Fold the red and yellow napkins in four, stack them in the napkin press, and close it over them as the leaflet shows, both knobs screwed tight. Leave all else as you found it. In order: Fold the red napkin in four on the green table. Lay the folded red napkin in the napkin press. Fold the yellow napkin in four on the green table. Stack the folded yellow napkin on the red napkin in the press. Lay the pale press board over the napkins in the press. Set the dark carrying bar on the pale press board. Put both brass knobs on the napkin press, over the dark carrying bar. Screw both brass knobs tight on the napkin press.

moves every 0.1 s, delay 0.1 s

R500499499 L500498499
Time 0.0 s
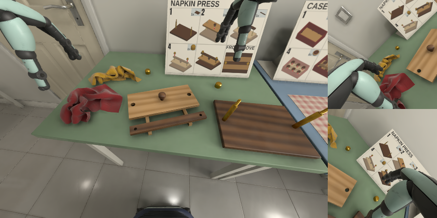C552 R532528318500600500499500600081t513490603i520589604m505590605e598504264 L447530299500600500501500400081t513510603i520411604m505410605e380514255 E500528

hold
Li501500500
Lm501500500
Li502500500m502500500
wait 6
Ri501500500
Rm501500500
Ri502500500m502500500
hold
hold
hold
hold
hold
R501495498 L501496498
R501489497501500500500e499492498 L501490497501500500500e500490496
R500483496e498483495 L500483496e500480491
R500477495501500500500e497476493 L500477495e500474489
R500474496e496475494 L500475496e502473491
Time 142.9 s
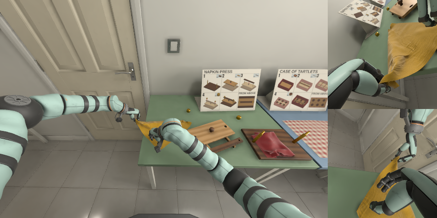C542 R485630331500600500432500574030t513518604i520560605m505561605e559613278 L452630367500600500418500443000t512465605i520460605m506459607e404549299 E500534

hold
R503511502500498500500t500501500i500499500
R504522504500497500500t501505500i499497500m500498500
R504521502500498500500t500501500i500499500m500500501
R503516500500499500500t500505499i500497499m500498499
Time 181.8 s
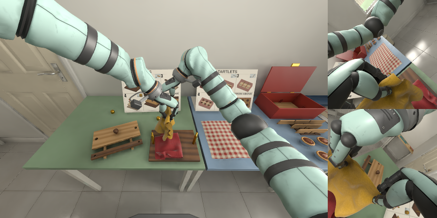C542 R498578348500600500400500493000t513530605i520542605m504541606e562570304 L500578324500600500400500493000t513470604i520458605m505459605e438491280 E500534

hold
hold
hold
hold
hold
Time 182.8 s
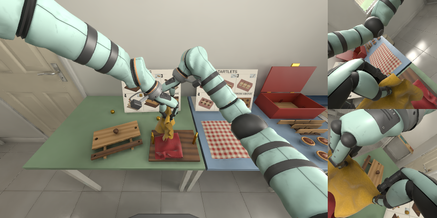C542 R498578348500600500400500493000t513530605i520542605m504541606e562570304 L500578324500600500400500493000t513470604i520458605m505459605e438491280 E500534

Le476515514
Le473519516
Le475520515
Le476522515
Le477525515
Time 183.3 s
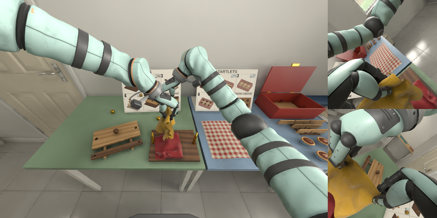C542 R498578348500600500400500493000t513530605i520542605m504541606e562570304 L500578324500600500400500493000t513470604i520458605m505459605e424500287 E500534

Le478528515
Le480532516
Le480536516
Le482538515
Le486542515
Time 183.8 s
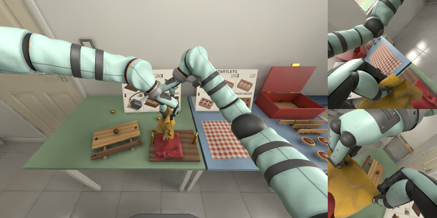C542 R498578348500600500400500493000t513530605i520542605m504541606e562570304 L500578324500600500400500493000t513470604i520458605m505459605e412517295 E500534

Le488545515
Le492548513
Le497551512
R498500498 L498500498500501500500e499549509
R486505495500503500500 L483505495500503500500e487535499
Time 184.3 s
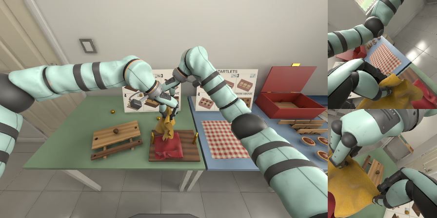C542 R498578348500600500400500493000t513530605i520542605m504541606e562570304 L500578324500600500400500493000t513470604i520458605m505459605e408543301 E500534

R475511493500506500500 L469511493500506500500
R477518494501505500500 L472518493501505500500
R485525496 L483525495500503500500
R493529498500501501500 L492529498
R498531499 L497531499
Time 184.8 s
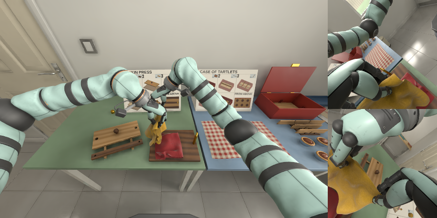C542 R489587347500600500400500500000t513530605i520542605m504541606e558576303 L489587322500600500400500500000t513470604i520458605m505459605e400551297 E500534

R499531499 L499531499
R500530499 L500530499
R503527499 L503527499
R508525499 L508525498
R514521499 L514521498
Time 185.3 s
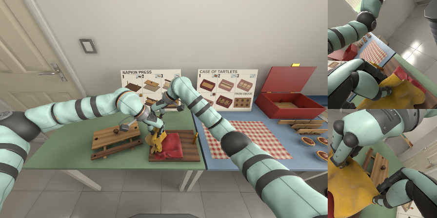C542 R489606346500600500400500500000t513530605i520542605m504541606e558588298 L489606322500600500400500500000t513470604i520458605m505459605e399562296 E500534

R519518499 L518519499
R521517499e509513492 L521517499
R521517499e508513491 L521517498
R520517498 L520516499
R520516499 L520516499
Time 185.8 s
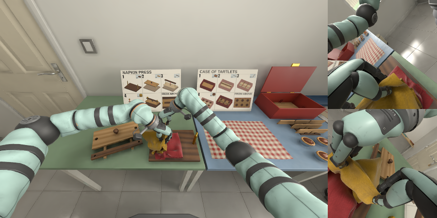C542 R497616346499600500400499500000t513530605i520542605m504541606e562595294 L497616322500600499400500501000t513470604i520458605m505459605e406567299 E500534

R520516499 L520517498
R521517499 L521516498
R520517499 L520516499
R520516499 L520516499501500501500
R519514499500500501500 L519514499501500504500
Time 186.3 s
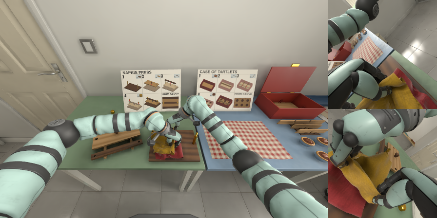C542 R509626346499600500400499500000t513530605i520542605m504541606e569600289 L508626322500600499400500501000t513470604i520458605m505459605e417574301 E500534

R518512499500500504500 L519512499500500508500
R517508499500500507500 L518509499500500515500
R515505499500500510500 L516505498501500521500
R514503499501500513500 L516503499501500526500
R512502499501500514500m500495497 L514502499501499527500
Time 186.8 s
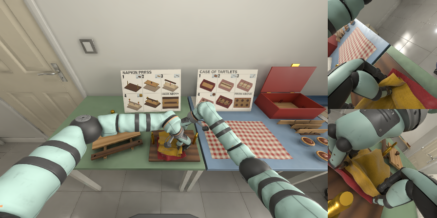C542 R519633346486599500401486500000t513530605i520542605m504541606e575606282 L518633322473596500404473501000t513470604i520458605m505459605e443568305 E500534

R507500499500500509500t501507498i500501500m501500499 L508499498501499518500t501496498i500499500m500498499
Rt500497499i501510501m501510499 Lt500504499i500489501m501489500
Rt500490499i500512500m501516500 Lt500510500i500486501m500483500
Rt500488499i500514500m500515499 Lt500512501i500489500m500484501
Rt500491500i500511499m500510500 Lt500508501i500490500
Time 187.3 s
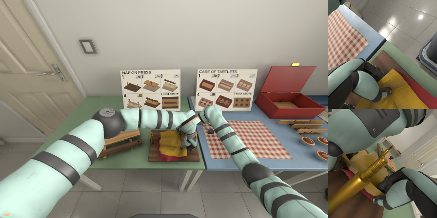C542 R521633347476597500403476500014t513525604i520551606m506553606e575607281 L521634322453588500412453500016t513475604i520447606m505447605e453564304 E500534

hold
Lm500499500
Ri500501500
hold
R498495499500500499500 L499495499500500498500
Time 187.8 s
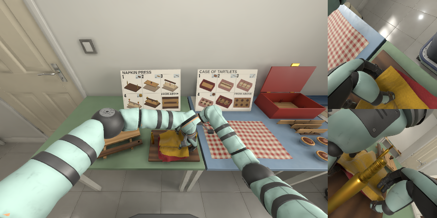C542 R521633346476597500403476500028t513519604i520560605m506559605e575607281 L521634322453588500412453500028t513481605i520440606m505440605e453564304 E500534

R498478499500500495500 L498478499500500489500
R498460499500500490500 L496460499500500480500
R498454498500501488500e507476518 L492453499500500477500
R500455497500502489500t500498500i500502500m500502500e507475517 L488454500500498478500t500502500i500499500m500498500
R505461496499505491500e511477513 L481460501500494482500
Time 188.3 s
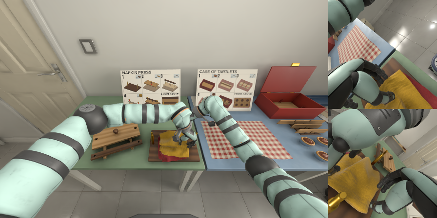C542 R521617346490600501400490501028t513519604i520560605m506559605e580597287 L520617322480598501402480499028t513481605i520440606m505440605e433562306 E500534

R511468495499509493500m500502500e514482507 L472468502500491486500
R516476492499513496500 L461476503500487490500
R520482490499517498500 L451482504500484495500
R524486489500519499500 L444486504500481498500e447491480
R526488488500520500500 L440489505500479499500e448499474
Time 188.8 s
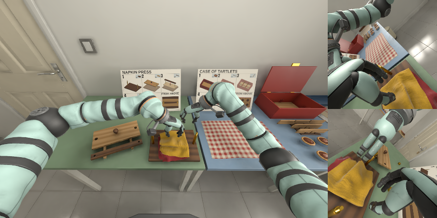C542 R530603343500600500403500525032t513517604i520562605m506562605e592591285 L500603324500600500403500476032t513483605i520439606m505438605e404560299 E500534

R526490488500521500500 L438490505500479500500e454519469
R526491489499521500500 L438491506499479501500e460530466
R526491489499520500500 L438491507499478501500e466527465
R527490489500520500500 L438491507499478501500e470521465
R527490488500521500500 L438491506500478501500e473515465
